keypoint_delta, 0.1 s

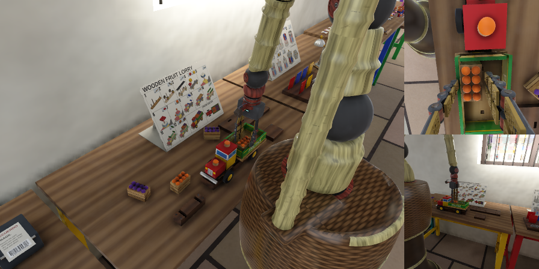R 205 735 917, 0 100 1, -77 -1 64, 50. Base. Camera 871, 3 62 79, 100 -4 0

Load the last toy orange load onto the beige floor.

R500490500526499476471499523 B500500500
